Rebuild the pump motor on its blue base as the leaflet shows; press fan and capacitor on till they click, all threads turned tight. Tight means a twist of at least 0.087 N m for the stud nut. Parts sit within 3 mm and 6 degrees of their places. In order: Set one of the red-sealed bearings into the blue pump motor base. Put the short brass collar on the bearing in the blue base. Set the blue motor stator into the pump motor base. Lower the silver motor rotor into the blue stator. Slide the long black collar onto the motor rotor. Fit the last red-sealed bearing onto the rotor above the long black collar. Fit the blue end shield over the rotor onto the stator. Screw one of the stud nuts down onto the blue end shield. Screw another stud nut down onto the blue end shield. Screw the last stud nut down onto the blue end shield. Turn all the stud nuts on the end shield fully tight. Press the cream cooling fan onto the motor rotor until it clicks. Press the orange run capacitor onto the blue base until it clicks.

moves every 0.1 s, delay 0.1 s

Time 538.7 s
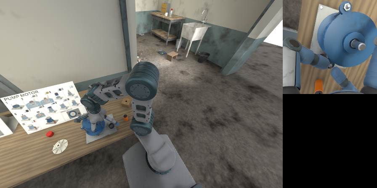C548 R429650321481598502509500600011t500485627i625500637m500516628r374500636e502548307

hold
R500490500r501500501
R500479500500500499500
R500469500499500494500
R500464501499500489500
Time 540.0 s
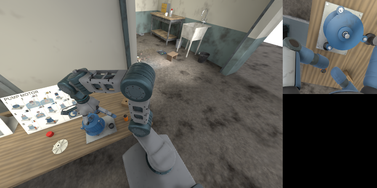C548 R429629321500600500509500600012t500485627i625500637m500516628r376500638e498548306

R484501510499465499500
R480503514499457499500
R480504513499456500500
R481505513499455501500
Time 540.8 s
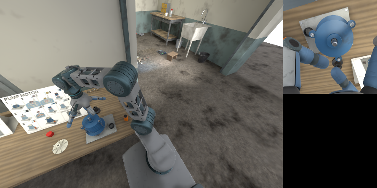C548 R415633331502600497414503551012t500485627i625500637m500516628r376500638e483552314

R484514511498456502500
R486515510498458502500
R488514509499462502500
R493509505500476501500
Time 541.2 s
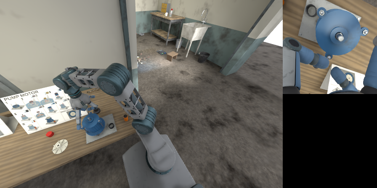C548 R409639335502600495401502490012t500485627i625500637m500516628r376500638e475556318

R497503501500491500500
hold
hold
hold
R501507501494494499500
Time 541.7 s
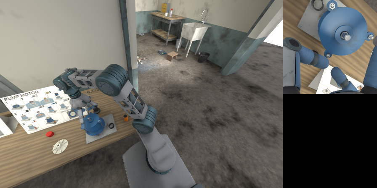C548 R407641336503600495403501475012t500485627i625500637m500516628r376500638e473558319

R503513501489488498500
R503516502490488498500
R503515501493492498500
R501513499
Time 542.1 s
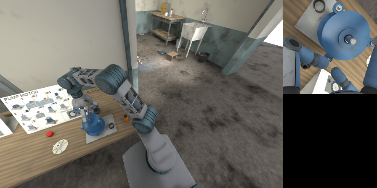C548 R408645336506599485407500464012t500485627i625500637m500516628r376500638e470561324

R500512501
R501507501
R501502500
hold
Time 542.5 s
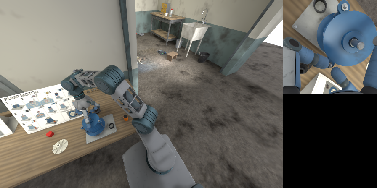C548 R408650336508598483408500461012t500485627i625500637m500516628r376500638e467563326

hold
R499500500
hold
hold
hold
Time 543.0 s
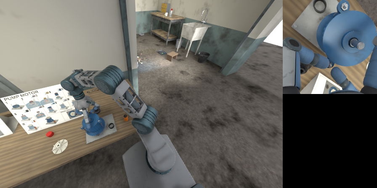C548 R408650336508598483408500461012t500485627i625500637m500516628r376500638e467563326

Rt500505500m500495500
hold
Rt500505500m500495500
Rt500505500m500495500
Rt500501500m500495500
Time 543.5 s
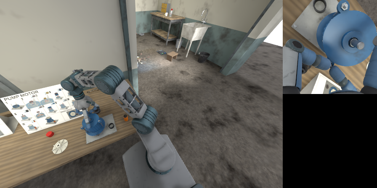C548 R408650336508598483408500461003t500489627i625500637m500511628r376500638e467563326

Rt500503497i497500503m500495495r502500502
Rt500506492i493500506m500490488r506500505
Rt500510489m500486483r507500506
Rt500509490i493500506m500486484r507500506
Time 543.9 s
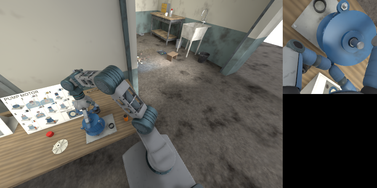C548 R408650336508598483408500461002t500490628i622500640m500510628r378500640e467563326

Rt500510491i493500505r507500505
Ri493500505r507500505
Ri493500505m500485485r507500505
Ri493500505r507500505
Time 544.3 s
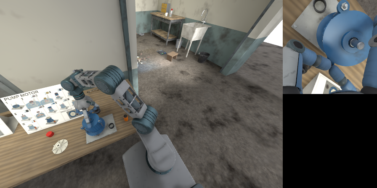C548 R408650336508598483408500461002t500490628i613500647m500511628r387500647e467563326

Ri507500495r494500495
Ri508500494r492500494
Ri507500495
Ri505500496r491500493
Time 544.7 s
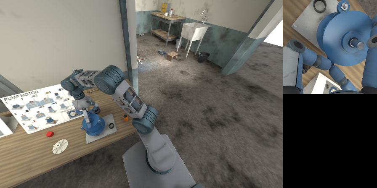C548 R408650336507598483408500461002t500490628i615500646m500510628r386500646e467563326

Ri505500495r492500493
hold
Ri504500496r496500496
hold
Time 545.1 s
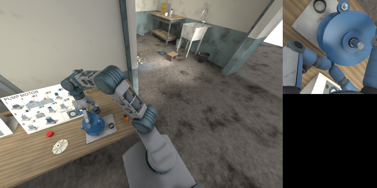C548 R408650336507598483408500461002t500490628i620500641m500510628r377500639e467563326

hold
hold
R500500500500504500500
R500500500500509500500
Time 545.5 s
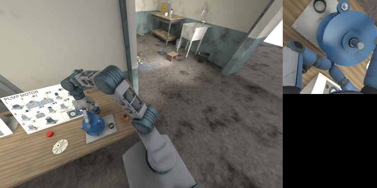C548 R408650336507598483408500461002t500490628i623500639m500510628r375500637e467563326

R500500500500512500500
R500500500500512500500
R500500500500512500500
R500500500500512500500
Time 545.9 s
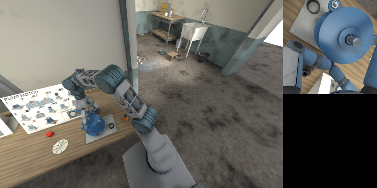C548 R408650336504598482403500477002t500490628i623500639m500511629r375500637e468562326

R500500500500512500500
R500500500500512500500
R500501500500512500500
R500501500500512500500i503500497r496500496
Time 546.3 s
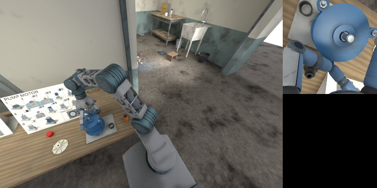C548 R408649336501598481400500494000t500492626i623500639m500511629r375500637e470561326

R501501500500512500500
R501501500500511499500
R501501500500511499500
R501501500500511499500
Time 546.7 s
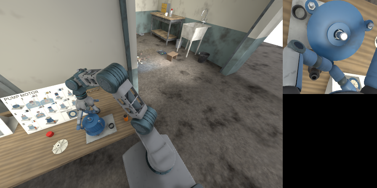C548 R408649336498598481400500510000t500492626i625500636m500511629r371500634e471560325

R501501500500507500500
R501501500500503500500
hold
hold
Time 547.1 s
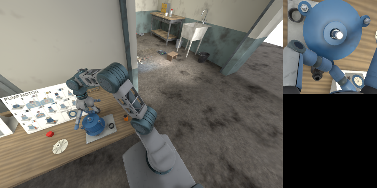C548 R408649336496598482402499519000t500492626i625500636m500511629r371500633e472559324

Rt500504496m500492492
Rt500500501m500501500
Rt500498500m500502500
Rt500495500m500504500
R500501500t500493500i500500501m500505499r501500501
Rt500495501i499500501r503500503
Rm500502499r504500504
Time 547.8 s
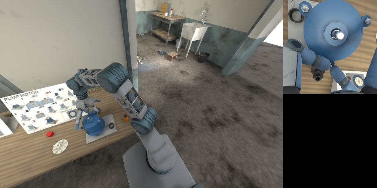C548 R408650336496598482402500519008t500487626i626500636m500514629r371500633e472559324

Rt500499501i499500501m500500499
hold
hold
R500491500r501500501
R500482500502500499500
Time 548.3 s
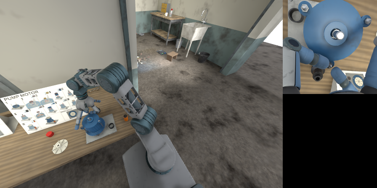C548 R408650336496598482402500519012t500485627i625500637m500516628r375500637e472559324

R500474499510500498500
R499471495518500496500
R498470478516502496500
R496476460508504497500
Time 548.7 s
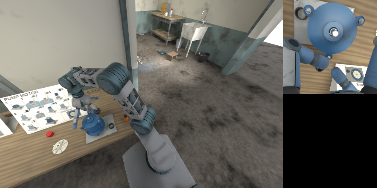C548 R408640336499600494402500519012t500485627i625500637m500516628r376500638e474556318

R495492451504505498500
R495506450503505498500
R497516460502504498500
R498518473501502499500
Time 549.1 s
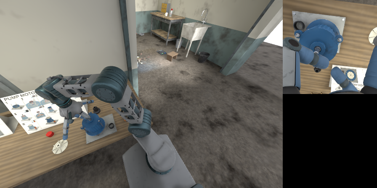C548 R406636317502600503403501525012t500485627i625500637m500516628r376500638e474553307

R499512488
R500504496500500500500
hold
hold
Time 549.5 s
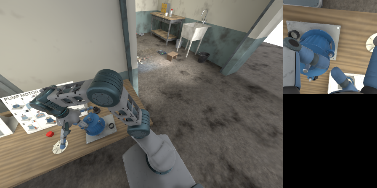C548 R406641310503600504404501527012t500485627i625500637m500516628r376500638e472553304

hold
R500507500506492500500
R499514500512484499500
R499516499511485499500
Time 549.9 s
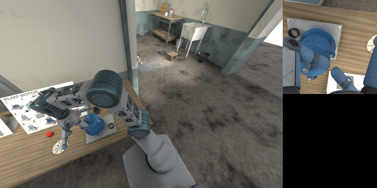C548 R405643310502600509402500520012t500485627i625500637m500516628r376500638e472553303

R500515499507490499500
R501513501504495500500
R500511500
R500507499
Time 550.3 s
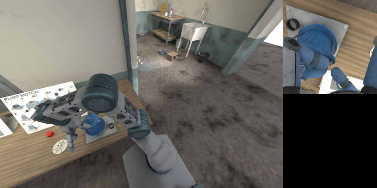C548 R405649311502598519400500508012t500485627i625500637m500516628r376500638e469554299

hold
hold
hold
Rt500505501m500495500
hold
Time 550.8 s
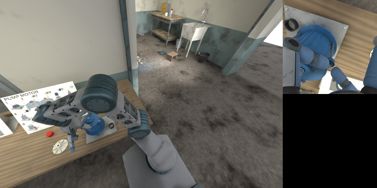C548 R405650310501598519400500507012t500485627i625500637m500516628r376500638e469555299

Rt500505500m500495500
Rt500505500m500495500
Rt500505500m500495500
Rt500502498i499500501m500497497r501500501
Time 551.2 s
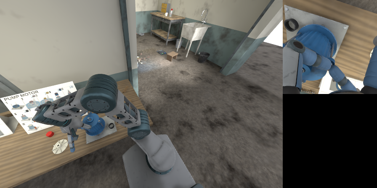C548 R405650310501598519400500508002t500490629i625500637m500511629r376500638e469555299

Rt500505493i494500505m500491490r505500505
Rt500508489i493500506m500486484r507500506
Ri493500506m500485484r507500506
Rt500510490i493500505r507500505
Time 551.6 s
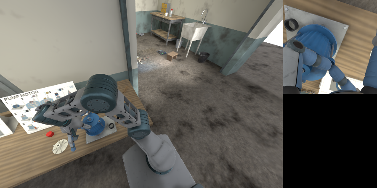C548 R405650310501598519400500508002t500490628i619500642m500511628r381500642e469555299

Ri493500505r507500505
Ri493500505r507500505
Ri493500505r507500505
Rt500509492i508500493m500486486r493500494
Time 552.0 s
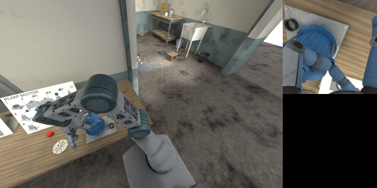C548 R405650310501598519400500508001t500490628i611500648m500511628r385500646e469555299

Ri511500492r488500490
Ri511500491r488500490
Ri510500492r491500492
Rr498500498
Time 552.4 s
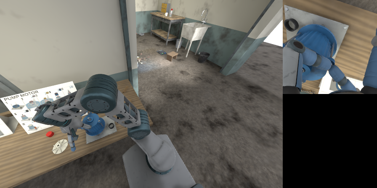C548 R405650310501598519400500508001t500490628i621500641m500511628r375500637e469555299

hold
Ri502500498r502500502
hold
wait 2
R500500501500505500500
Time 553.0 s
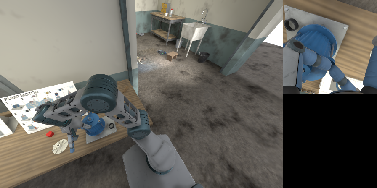C548 R405650310501598519400500508001t500490628i627500636m500511628r375500637e469555299

R500500501500509500500
R500500501500512500500
R500499501500512500500
R500499501500512500500
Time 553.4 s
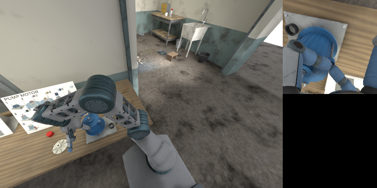C548 R405650311504598519402500520001t500490628i627500636m500511628r375500637e467555299

R501500501500512500500
R501500501500512501500
R501500501500512501500e498503503
R501500501500512500500
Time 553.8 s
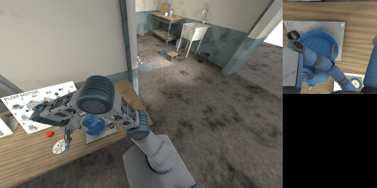C548 R406650311507598518407500536001t500490628i627500636m500511628r375500637e466555298

R501500501500512500500
R501500501500512500500
R501500501500512500500
R501500501500512500500
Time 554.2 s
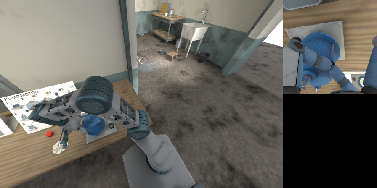C548 R406650310510598517414500551002t500490628i627500636m500511628r375500637e464556299

R501500501500511500500
R501500501499507500500
hold
R501500501500501501500
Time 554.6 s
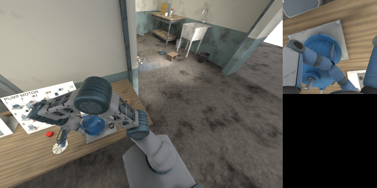C548 R406650310512598515421500561001t500490628i627500636m500511628r375500637e463557299

hold
hold
Rt500505496i501500499m500492493
Rt500500501i500500501m500500499
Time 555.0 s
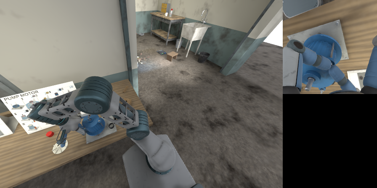C548 R406650310512598515421500562001t500490628i627500635m500511628r375500637e463557299

Rt500498500m500502500
Rt500495500m500505500
Rt500494499m500506500
Ri499500501
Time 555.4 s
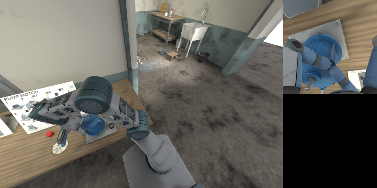C548 R406650311512598515422500562008t500487628i626500636m500513628r375500637e463557299

Ri498500502m500501499
Rr501500501
hold
Rt500501500
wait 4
R500500500500498499500
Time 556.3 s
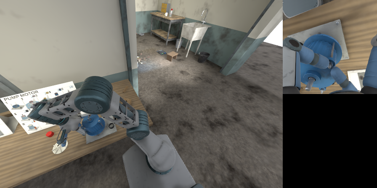C548 R406650311511598515421500562012t500485628i625500638m500516628r376500638e464557299

R500500500500496499500
R500500500500496500500
R500500500500496500500
R500500500500495500500
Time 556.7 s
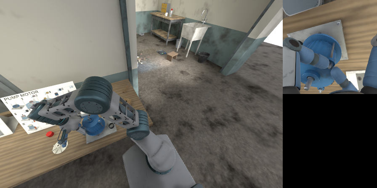C548 R406650311511598516419500558012t500485628i625500638m500516628r376500638e463557299

R500500500500495500500
hold
R501499500500499501500
hold
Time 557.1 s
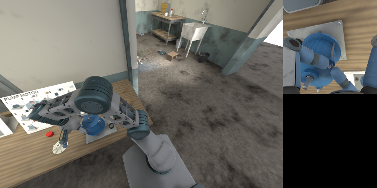C548 R406650311511598516416500554012t500485628i625500638m500516628r376500638e464557299

R500500500500500500500
hold
hold
hold
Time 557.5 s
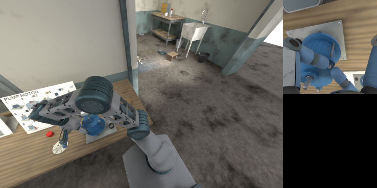C548 R406650311510598516416500553012t500485628i625500638m500516628r376500638e464557299

Rt500505500m500495500
hold
Rt500505500m500495500
Rt500505500m500495500
Rt500501500m500495500
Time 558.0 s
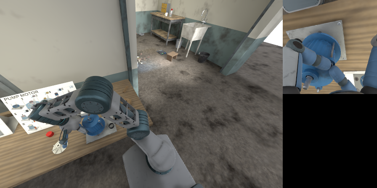C548 R406650311510598516416500554002t500490628i625500638m500511628r376500638e464557299

Rt500503496i498500502m500495495r501500501
Rt500507492i495500504m500489488r504500504
Rt500510489i493500506m500486483r507500506
Ri493500506r507500506
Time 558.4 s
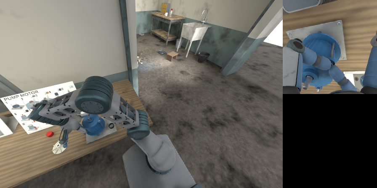C548 R406650311510598516416500554002t500490628i621500640m500510628r378500640e464557299

Ri493500505r507500506
Rt500510490i493500505r507500505
Rt500510491i497500502r503500502
Ri509500493r495500496
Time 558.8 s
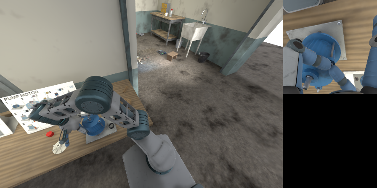C548 R406650311510598516416500554002t500490628i613500647m500510628r387500647e464557299

hold
Rr494500495
Ri504500496r496500496
Ri504500496r496500496
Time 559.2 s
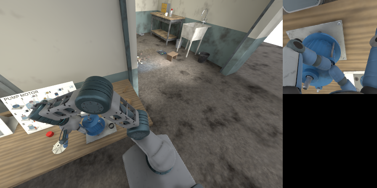C548 R406650311510598516416500554002t500490628i622500640m500510628r381500642e464557299

Ri504500496r494500494
hold
hold
hold
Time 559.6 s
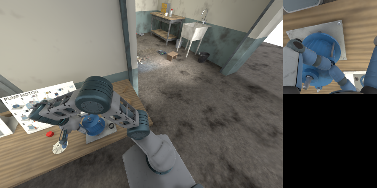C548 R406650311510598516416500554002t500490628i626500636m500510628r375500637e464557299

hold
R500500499500505500500
R501500499500509500500
R501499499500511500500
R501499499500512500500
